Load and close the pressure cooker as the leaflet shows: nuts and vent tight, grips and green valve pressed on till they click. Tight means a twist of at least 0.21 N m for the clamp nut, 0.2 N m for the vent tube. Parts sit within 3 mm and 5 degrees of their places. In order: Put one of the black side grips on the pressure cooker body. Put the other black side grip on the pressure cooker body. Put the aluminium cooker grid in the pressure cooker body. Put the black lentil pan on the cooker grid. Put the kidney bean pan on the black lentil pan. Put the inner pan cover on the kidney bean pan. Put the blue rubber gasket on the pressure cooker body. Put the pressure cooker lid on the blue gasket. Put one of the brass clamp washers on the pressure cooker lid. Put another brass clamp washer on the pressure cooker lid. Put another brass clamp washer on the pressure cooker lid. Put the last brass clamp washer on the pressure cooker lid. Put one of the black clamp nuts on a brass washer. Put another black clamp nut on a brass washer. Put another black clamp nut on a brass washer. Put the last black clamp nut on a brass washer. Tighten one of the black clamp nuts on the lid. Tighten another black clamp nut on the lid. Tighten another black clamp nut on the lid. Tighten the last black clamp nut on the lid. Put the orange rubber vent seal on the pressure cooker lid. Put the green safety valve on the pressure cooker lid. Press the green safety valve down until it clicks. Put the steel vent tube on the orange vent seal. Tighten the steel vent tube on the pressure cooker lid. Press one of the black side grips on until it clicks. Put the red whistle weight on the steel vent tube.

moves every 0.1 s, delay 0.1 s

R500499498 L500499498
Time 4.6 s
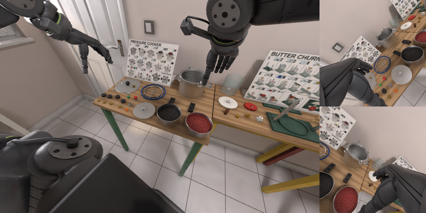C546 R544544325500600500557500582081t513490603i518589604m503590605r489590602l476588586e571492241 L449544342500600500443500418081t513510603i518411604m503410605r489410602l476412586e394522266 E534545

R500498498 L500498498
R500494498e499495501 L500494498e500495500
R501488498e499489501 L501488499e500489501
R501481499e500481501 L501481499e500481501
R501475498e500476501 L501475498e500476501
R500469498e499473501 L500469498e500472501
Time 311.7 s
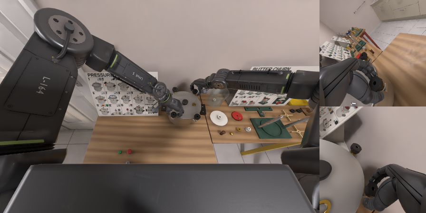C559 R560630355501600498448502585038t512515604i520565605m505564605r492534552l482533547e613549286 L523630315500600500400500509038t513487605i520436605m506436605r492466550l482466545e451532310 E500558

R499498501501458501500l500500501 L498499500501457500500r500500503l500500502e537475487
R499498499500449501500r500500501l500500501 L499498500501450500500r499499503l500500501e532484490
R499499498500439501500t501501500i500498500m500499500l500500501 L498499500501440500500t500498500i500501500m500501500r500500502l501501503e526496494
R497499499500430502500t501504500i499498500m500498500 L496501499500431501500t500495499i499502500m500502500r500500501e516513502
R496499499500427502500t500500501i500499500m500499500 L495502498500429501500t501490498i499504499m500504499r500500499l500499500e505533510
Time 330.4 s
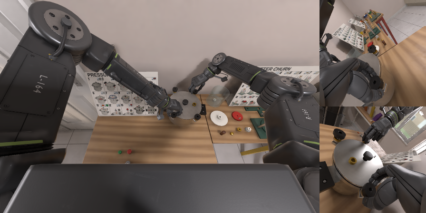C559 R560630356499600500405499469034t513516604i520563605m506563605r492533553l482534547e598566296 L523630315500600500402500479031t515482604i519438605m504440604r492465547l482466543e450531309 E500558

Rm500496500
Rt500504500i500495500m500495500r500500501 Lt499501500i500504500m501505500l500500503
Ri499498500m500499500 Lt500496499i500501499m500502499
Rt501518495i499491498m499492497r500500499l500500499 Lt501480495i499508498m500509497r500500499l500499499
R499499499t503532488i498485495m499486494r500500497l500500498 Lt503467487i498515495m499515493r500500497l500500498
Rt504537482i498481493m499482492 Lt504463483i498518494m499518492l501500498
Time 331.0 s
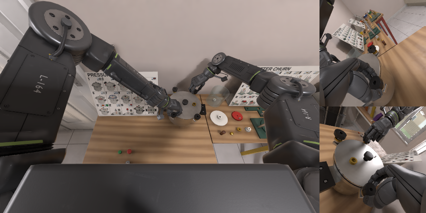C559 R560630356500600500405500469026t513520604i520558605m505558605r492534555l482533549e597566297 L523630315500600500402500479026t513480604i520441605m505442605r491466554l482467549e450531309 E500558

Rt504536483r500500498l501500498 Lt504469488i499515496m500515494r500500498l501500498
Rt503537482i497480493m499482492r500500498l501500498 L499499499t504471489m500515494r500500498l501500498
Rt503536483r500500498 Lt505470488r500500498l500500498
Rt503534484i497481494m500483493r500500498l500500498 Lt504475491i498513497m499512495r500500498l500500498
Rt502533486i497482494m501484494r500500498l500500498 Lt504476492i498512497m500512496r500500498l500500498
Rt502531487i497484494m500485494r500500498 Lt503477492i498511497m500511496r500499498
Rt501526491i497486496m499487496r500500498l500501498 Li498512497r500499498l500499498
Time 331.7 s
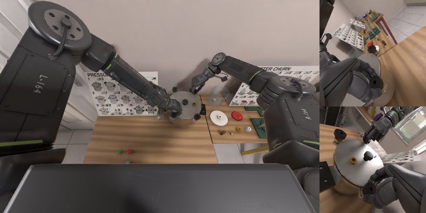C559 R560630356500600500405500469024t514521604i521558605m506558605r492534550l482533545e597566297 L523630315500600500402500479025t513479604i520442605m505442605r492466549l482467544e450531309 E500558

Rt501527490m499487495r500501498 Lt503479493i498511497m500511496
Rt501526491 Lm500510496r500499499
Rt501525491i498487496m500488495l500501499 L500499498i499510497r500499499l500499499
Li499511497
Rt501526491i498486496r499501499 Lt504478493m500511496r500499499
Rt500527490m500487495 Lt504473490i498513496m499513495
Lt505470488i498515495m499515494
Lt505467486i498516495m499516493
Lt506467486
R499499499500503500500 L499499499501503500500
R499499499500509500500 L499499499501509500500
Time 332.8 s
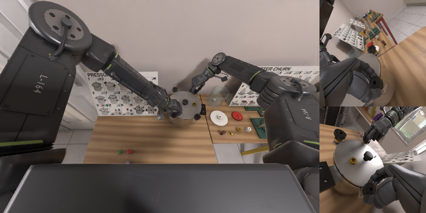C559 R560630356500600500405500469025t513521604i521558605m506558605r491535547l482535543e597566297 L523630315500600500402500479024t512479604i519442605m504443605r492464547l482465542e450531309 E500558

R499499499500516500500e511498493 L499499500500515500500t506469487m501515494
R499499499500521500500 L499499499500519500500
R499499499500523500500t502526491m498488496r500501500 L500499499500521500500t504470488i499515495m501513494
R499499499500523500500 L499499498500522500500t502471489m500512495
R499499500501523500500 L499499498500520500500
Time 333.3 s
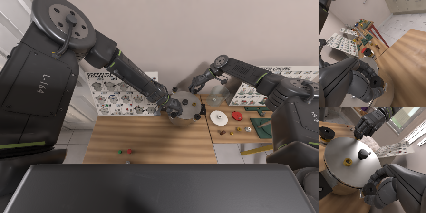C559 R560630356500600500400500491025t511521604i521557605m506559605r491536547l482535543e602565293 L523630315500600500400500500024t517480604i519442605m505444605r492464547l482465542e453529309 E500558

R499499500501524500500e515495488 L499499497500514500500t498472490i499514496m500511496
R499499499501524500500 L499499497t496473490i499515496m500510496
R499499499500524500500t505525491i497488496 Lt495473490
R499499499500521500500 Lt494474490
R499499500500515501500
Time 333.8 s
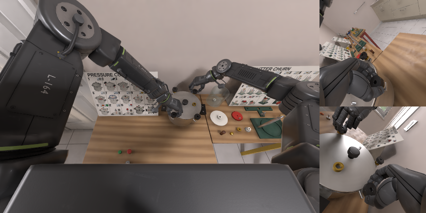C559 R560630356500600500403500523024t510521604i521557605m505558605r491536547l482535543e609563288 L523630315500600500401500515023t519479604i520441605m504445605r492464547l482465542e457528308 E500558

Lt494475491i498514496m501509496
Lt493476491
Rt507526491i497487496m500488495 Li498513496
Lt492476491
hold
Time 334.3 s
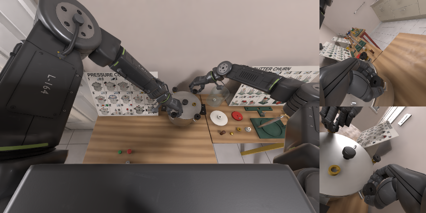C559 R560630356500600500405500532024t511521604i521557605m505558605r491536547l482535543e610562286 L523630315500600500401500515024t518479604i520441605m504444605r492464547l482465542e457528308 E500558

R499499499500506499500 L499499498500504500500
R500499499500514499500 L499499498500508500500t493474490i499514496m501510496e500504501
R500499499500521499500e506489496 L499499498500512500500
R500499499501524500500 L499499498500513500500
R500499499501525500500 L499499498500511500500
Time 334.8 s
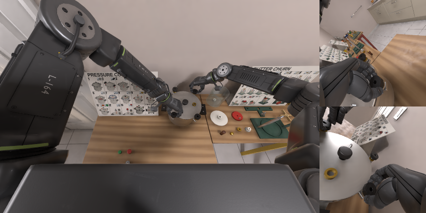C559 R560630356501600499411501545024t511521604i521557605m505558605r491536547l482535543e612561285 L523630315500600500403500523024t516479604i520441605m504444605r492464547l482465542e457528308 E500558

R500499499501525500500 Lt493475490
R500499499500520500500t507527490i497486495m500488495
hold
hold
hold
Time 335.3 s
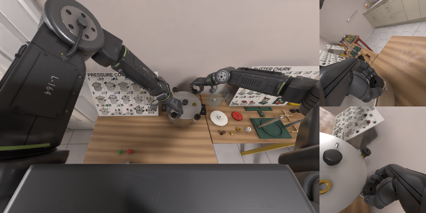C559 R560630356500600500425500567024t511521604i521557605m505558605r491536547l482535543e614556284 L523630315500600500404500530024t515479604i520441605m504444605r492464547l482465542e458529308 E500558

Rt507528489i497485495m500487495
Lt493475491
R500499499500503500500 L499499498500498500500
R500499499500509500500 L499499498500492500500
R500499499500516500500 L499499498500486500500
R500499499500520500500e499489502 L499499498500483500500
R500499499501520500500t509528489i496485495 L499499498500484500500
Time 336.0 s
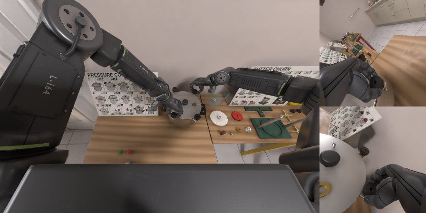C559 R560630356500600499431500572024t511521604i521557605m505558605r491536547l482535543e614555284 L523630315500600500403500523024t513479604i520441605m504444605r492464547l482465542e457528308 E500558

R500499499501514500500 L499499499500489500500
hold
hold
Lt500475491
hold
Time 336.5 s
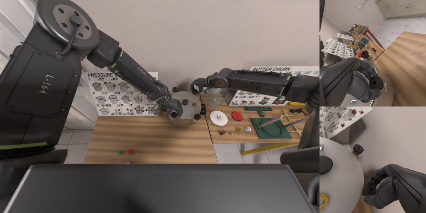C559 R560630356500600500444500583024t511521604i521557605m505558605r491536547l482535543e614553284 L523630315500600500400500508024t509479604i521442605m505443605r492464547l482465542e455529309 E500558

hold
Lt501475491
R500499500500503500500
R500499500500509500500
R500499500500513500500t510528489 Lt502475491m500512495
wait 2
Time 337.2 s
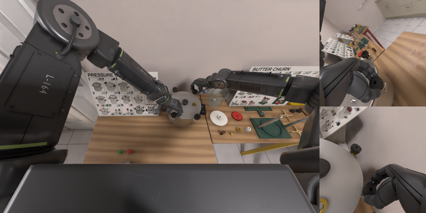C559 R560630356500600500451500587024t512521604i521557605m505558605r491536547l482535543e614554284 L523630315500600500400500508024t510479604i521442605m505443605r492464547l482465542e455529309 E500558

hold
Lt503475491i497514496
hold
hold
R501499499500505499500 Lt503474490
R501499499500508499500 Lt503481494i498511497m501508497
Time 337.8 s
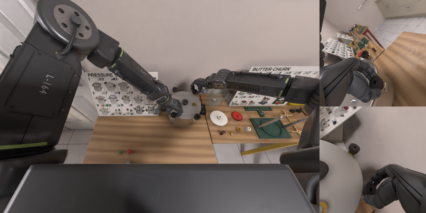C559 R560630356500600500454500589024t513521604i521557605m505558605r491536547l482535543e614554284 L523630315500600500400500508024t511479604i520441605m505443605r492464547l482465542e455529309 E500558

R501499499500508499500
R501499500500506500500
Lt502480494i499512497
Lm499509497
Lt503478493i498513496m499510496
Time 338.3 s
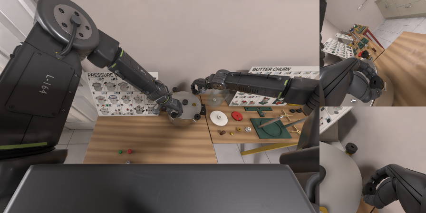C559 R560630356500600500460500592024t513521604i521557605m505558605r491536547l482535543e615555283 L523630315500600500400500508025t512479604i520441605m506443605r492464547l482465542e455529309 E500558

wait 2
R500499499500493499500e498494503 Lt504476492i499514496m500511496
R500499499500485499500
R500499499500480500500 Lt504475491
R500499499500479500500t506522493i497488497m500490496 L499499498t503481494i498511497m500508497
R500499499500485500500t500508498i499496499m500497499 Lt501493498i499504499m500503499
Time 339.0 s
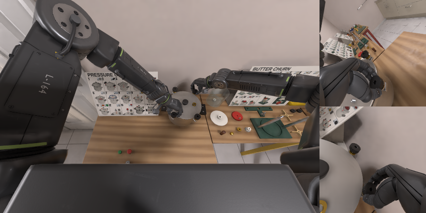C559 R560630356500600500449500586024t515521604i520557605m505558605r491536547l482535543e614552284 L523630315500600500400500508024t512479604i520442605m505443605r492464547l482465542e455528308 E500558

Rt497499500i501500500m500501500 Lt500501500i500499500m500499500
Rt497499500i501500500m500502500 Lt500501500i500499500m500498500
Rt497498500i500501500m500502500 Lt500501500i500498500m500498500
Rt498498500i500501500m500502500 Lt500502500i500498500m500498500
Rt498494500i500505500m500505500r500499501l500500501 Lt500506500i500494500m500494500r500501501l500500501
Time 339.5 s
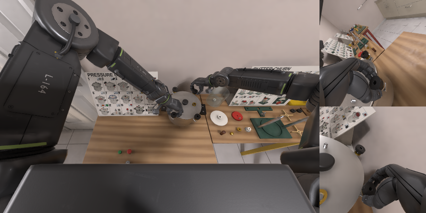C559 R560630356500600500439500579029t515518605i521560606m505560605r491536547l482535543e614552284 L523630315500600500400500508029t512482604i520439605m505441605r492464547l482465542e455528308 E500558

Rt499493500i499508500m500506500r500499504l501498502 Lt501506500m500494500l500501503
Rt499495500i499506500r500499503l500498504 Li500497500r500502505l500502505
Rt499498500i499502500r500499506l500499503 Lr500501504l500501503
Ri500499500r500499504
Rt500501500r500499504l500500501 Lm501499500r500500502l501500501
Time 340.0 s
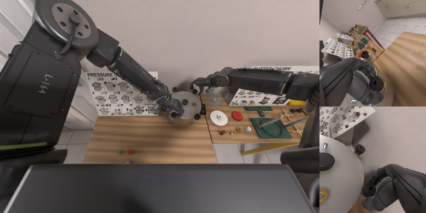C559 R560630356500600500439500579043t513512605i520567606m505566605r492534551l482533546e614552284 L523630315500600500400500508041t512488604i520434605m505434605r492466551l481467547e455528308 E500558

Rt500501500r500500502l500500501
Rl500500501 Lr500500502l500500501
Rl500500501 Lr500500502l500500501
Rl501500501 Ll500500501
Rl501500501 Lr500500502l500500501
Rl500500501 Ll500500501
Rl500500502 Ll500500501
R498498498
hold
Ll501500501
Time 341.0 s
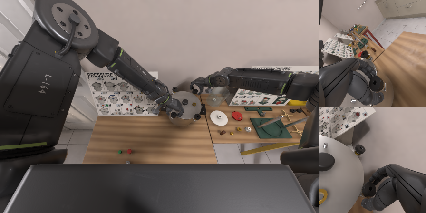C559 R560630356500600500439500579041t513512605i520566606m505566605r492534555l482533550e614552284 L523630315500600500400500508042t513488604i520434605m506434605r492466556l482467549e455528308 E500558

hold
hold
R499491498 L499495499
R499483497t500499500i500501500m500501500 L499489499
R498480494 L499482499
R497482488501499500500 L499479499500496499500
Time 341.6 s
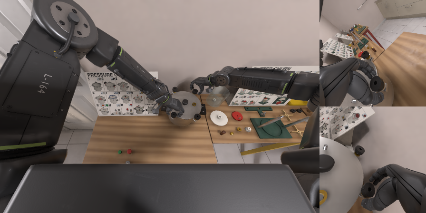C559 R560628356500600500439500579042t513512605i520566606m505567605r492534555l482533550e614551284 L523629315500600500400500508042t513488604i520434605m506434605r492466556l483467550e455527308 E500558

R496488477500496500500e509493488 L499484498500478499500
R495493467500492500500e512494484 L500491499500457499500e487499500
R494495461500486500500 L500496499500441499500e479517506
R494497460500481500500 L499498500500437500500i500499500m500499500e476537510
R495497463500478500500 L498499507500452501500e474542511
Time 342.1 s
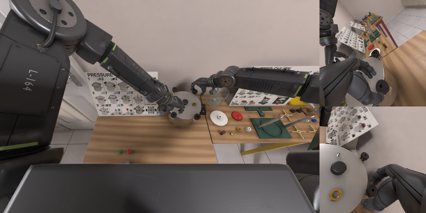C559 R559623347500600500433500575043t513512605i520567606m505567605r492534555l482533550e618548278 L524624315501600500404501473042t513488604i520434605m506434605r492466556l483467550e451524307 E500558

R495498466500477500500 L497499518500472501500e479536508
R495498468499476500500 L500498534e485527505
R495498469499476500500 L503497548500496500500e489522503
R495498469499476500500 L505496557e494525503
R495497469500476500500 L505495562e496528503
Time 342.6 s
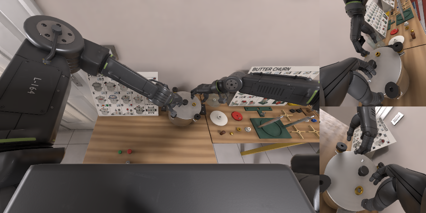C559 R557623334501600501414500551043t513512605i520567606m505567605r492534555l482533550e623549272 L524623324500600500423500436043t513488604i520433605m506433605r492466556l483467550e443537310 E500558

R495497466500476501500 L506495564e501529503
R495497464500476500500 L505495564e510523503
R495498460499479500500 L505496558
R495498460499484500500 L504496550
R495501465499490500500 L503499536
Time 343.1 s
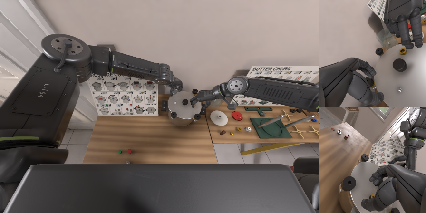C559 R556621321500600501402500521043t513512605i520567606m505567605r492534555l482533550e625551267 L527621349500600499424499435043t513488604i520433605m506433605r492466556l483467550e445546311 E500558

R496503474 L502502524
R497503484 L501503512
hold
hold
hold
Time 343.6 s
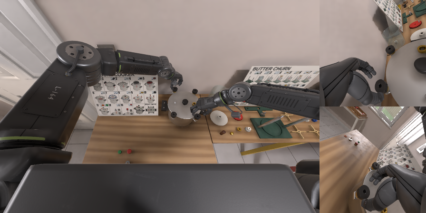C559 R554622312500600501401500513043t513512605i520567606m505567605r492534555l482533550e627551263 L528622359500600499424500435043t513488604i520433605m506433605r492466556l483467550e449550312 E500558

hold
hold
R499500499500480500500 L498500498500482500500
R499500499500460500500 L498500499500464500500e510502501
R498500499500444500500 L499499499500449500500
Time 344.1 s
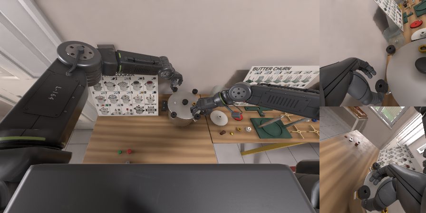C559 R555622311500600500400500509043t513512605i520567606m505567605r492534555l482533550e627552263 L528622360500600500426500433043t513488604i520433605m506433605r492466556l483467550e449549312 E500558

R498499500500438500500e475500545 L500499500501443500500
R498499499500436500500 L500498500502441500500
R498499499500439500500e468495546 L500499499502444500500e536521497
R498504499500455500500 L500504498502459500500e526527496
R497509499t500501500i500498500m500498500e480495525 L499509497501476500500t500499500e514529496
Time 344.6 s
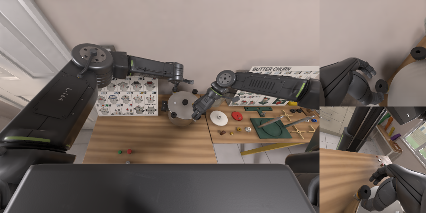C559 R555623311500600501425500434043t513512605i520567606m505567605r492534555l482533550e618552279 L528623360500600499490499401043t513488604i520433605m506433605r492466556l483467550e458552311 E500558

R497513500500490499500t500505500i500497500l500500499 L498514497t500495500i499502500m500503500r500500499l500500499e508525497
R498515499500497499500t500502500l501500500 L498515498t500498500i500502500m500502500r499500500l500501500e503521497
R499513499t500502500 L498514498t500497500e503518498
R500510499t500507499i500496499m500496499r500500499l500500499 L499510498t500493499i500504500m500504499r500500499l500500499e502514498
R500505499500501500500t500504500i500495500m500495500r500500501l499500500 L499506499500502500500t500496500i500504500m500505500r501500500l500499500e499513498
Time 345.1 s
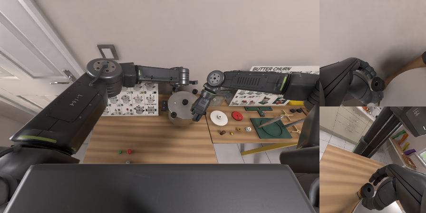C559 R554628311500600500441500419038t513514605i520564606m505565605r492534555l483533550e613552285 L528627359501600500511500401038t513485604i520435605m506435605r491466556l482468550e462561310 E500558

R499502499500506500500t500504500i500495500r500500501l500499500 L499502499500507500500t500497500i500505500m500505500e494510499
R499500499500526500500m500496500l500500501 L498500499500526500500t500502500i500502500m500502500r500500501l500500501
R499500499500547500500t500504500m500499500r500500499l501500500e524498471 L498500499500547500500t500497500r499500500l500501500
R500499499500564500500t501509498i499497499m500498499r500500497l500501498 L498499499500564500500t501490498i499503499m499503499r500500498l500500498
R500499498500571500500t501509498i499496499m500498499l501500498 L498499498500571500500t501484496i499506498m499505498l501500498e467493502
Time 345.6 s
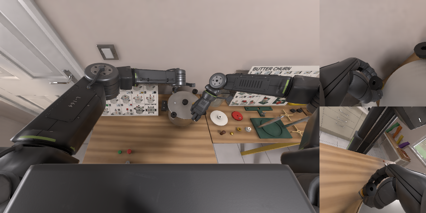C559 R554629311500600500425500433028t512519605i520560606m505560605r492534556l482533550e616552282 L528629359500600499489499401030t513482604i520440605m506440605r492466556l482467550e456564310 E500558

R500499498500570501500t502510498i499495499m500497499r500500497l501500498 L498498499500569499500r500500497l501500498
R499498498501566501500t503510498i499494499m500496499l501500498e522501457 L498497500501565498500t499486497i499509499m500507498l501500498e490498500
R499498498501562501500t503512497i499492498m500495499r500500498 L499497502501562497500t499488497r500500498
R498498497501560501500t503513496m500494498r500500498l500500498 L500497502501560498500i499510498r500500498l500500498
R498498498501557502500t502509498i499493499m500496499 L500497501501557497500t499491498i500507499m500506499
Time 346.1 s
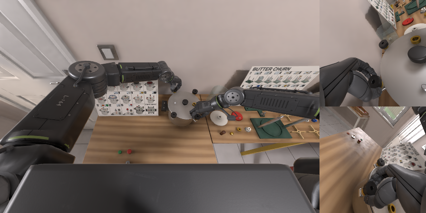C559 R555630311502600500402502520026t512522604i520560605m505560605r492534552l483533547e626552265 L528629359498600499414498449026t514478604i520440605m505440604r492466552l483467547e448563311 E500558

R497498499501540503500t501503500i500497500m500498500r500500501l500500501e506520478 L500498499500541497500t499496499i500502499m500501499r499500500l500500501
R498498499502519502500t500499500i500501500m500501500 L500498499500519497500t499499500i500499500m500499500r500500501
R498499499501489501500t501499500i500502500 L499498499500489499500t499500500i499498500m500498500
R499499499501466499500t501499500i500503500m500503500 L499498499501465500500i499497500m500497500
R498499500500450499500t501498500i500503500m500503500 L498498498500450500500t499500499i500497500m500496500
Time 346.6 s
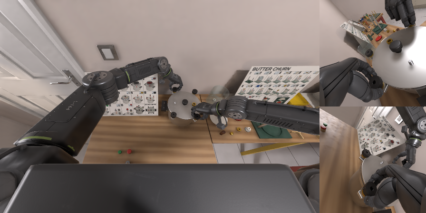C559 R554630311500600500421500561029t511520604i520561605m505561605r492534552l482533547e628557257 L528629360499600500400499492029t515481604i520439605m505440604r492466552l482467547e453570309 E500558

R498498500500443500500t500497500i500503500m500503500 L499499496500444499500t499502499i500497500e483482504
R498498500500440501500t500496500m500501500r500500501e485501535 L500499496500441498500i500499500m500499500e493495501
R498498500500435502500t501496500r500500502l500500501 L501499496500436498500t500503500r500500501
R497498499500430501500t501499500i500498500m500499500 L500498499501431498500t499501500i500501500m500501500r500500502l500500501
R497498499499427501500r500500502l500500501e468506551 L500497500502427499500t499501501
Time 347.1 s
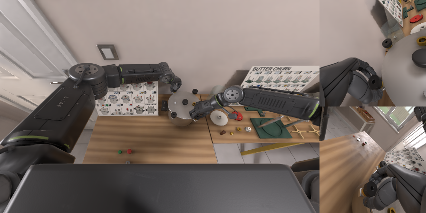C559 R555630311501600501400501492036t512516604i520565605m505564605r492534553l482533548e625556267 L528629359498600499431498427034t514483604i519436605m505437605r492466552l482467547e447565310 E500558

R497498499499429500500t500503500i500497500m500498500l500500502e464500552 L500498500502429499500t499499501i500502500m501501501r500500503l500500502
R498498499499449500500t500502500m501500500 L499498499502448500500i500501500m501500501
R498498499499476499500t501507499i499496499m500497499r500500499l501500500 L499498498502475500500t500493499i500504500m500503500r500499500
R499499498499513499500t500503500i500496500m500496500r500500501l500500501 L498499498501512501500t500497500i500504500m500504500r499500500l500500501
R499499498500543499500t500503500i500498500m500499500r499500500l500499500e520498474 L498499498500543501500t500495499i500502499m500502499e472493503
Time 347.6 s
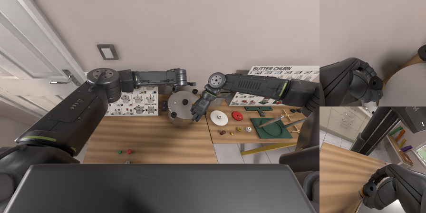C559 R554629311499600501437500422031t513518604i520561605m505562605r492533555l482533550e614556283 L528629359501600500505500400032t513482604i519438605m505438605r492466555l482467550e459568309 E500558

R500499498500563500500t501508499i500496500m500498500r500501499l500500499 L498499499500563501500t501490498i500503499m500503499r500500498l500500498
R500499499500571500500t502515496i499493498m500495498r500500497l501500498 L497499499500571500500t500484496i500505499m500506498
R500499499500571501500t503515496e526495454 L497499499500570499500i500506499l501500498
R500499499500568501500t504516496i499491498m500494499r500500498l501500498 L498498501500567498500i499508499m500508498r500500498l501499498
R500499498501565501500i499490498r500500498l500500498 L498498502501564498500m500509498r500500498
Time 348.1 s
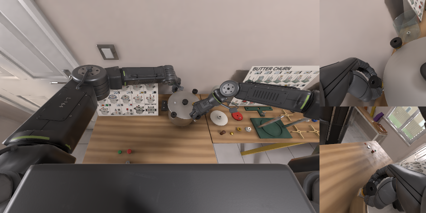C559 R554629311501600500401501485026t511521604i520560605m505559604r492534553l483533548e624556269 L528629359498600499437498423026t514478604i520440605m505440605r492466553l482467548e447565310 E500558

R499499497501562501500r500500498l500500498 L499498502501562498500m500509497r500500498l500500498
R498499497501556502500t502514496m500493498r500500498l500500498e508510475 L499498501501557498500i499508498r500500498l500500498
R497498498501540503500t503512497i498490498r500500498 L500498500500541497500
Rt504511497i498491498m500494498r500500498l500500498 Lt497487497m499507498r500500498l500500498
R498498499501509501500t505510498i498492499m499495499r500501498l500501498
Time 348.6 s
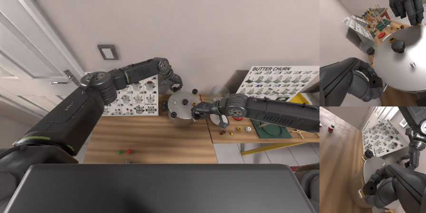C559 R555629311501600500420501561025t511522604i521560605m506559605r492533550l482533545e628556258 L528629360498600500400498492026t515479604i520441605m506441605r492466550l482466545e453571309 E500558

Rt504509498i499493499m499496499 Lt496485496i499506499r500499498l500499498
R498499499t503506499i499495499m500499500
Rr499501499l500501500 Lt496487496i500505499m500505498
Rt503506499 L499499499500500500500t496489497m500505499r499499499
Rr500501500
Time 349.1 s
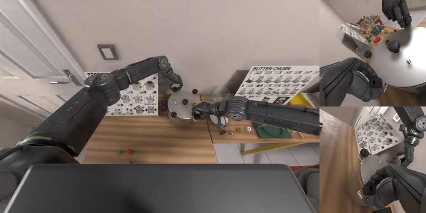C559 R555629311500600500425500567026t512520604i520559606m505559605r492535548l482534543e629557257 L528629360500600500400500500026t514479604i520441605m505441605r492465548l482465543e455572309 E500558

Lt496489497
L499499499r500499499
hold
Rt502503500i500498500m500499500 Lt499494499i499502500m500503499
R499499499500498500500t500501500i500499500m500499500 L499498500500498499500t500499500i500501500m500501500r500501500
